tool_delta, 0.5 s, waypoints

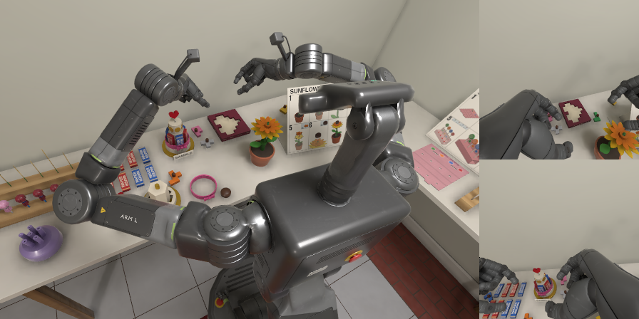R 38 457 680, -68 71 -16, -21 2 98, 24, tips 15 20 125, 15 74 125, 6 44 74, -10 40 66, -21 39 59. L -71 483 637, 60 76 26, 42 -2 -91, 24, tips 15 -20 125, 15 -74 126, 6 -44 74, -10 -40 66, -21 -39 59. Base. Camera 886, 7 76 64, 100 -8 0

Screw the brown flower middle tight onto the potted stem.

R498500497500500500501t500500500i500500500m500500500r500500500l500500500 L503500501500500500499t500500500i500500500m500500500r500500500l500500500 B496506541
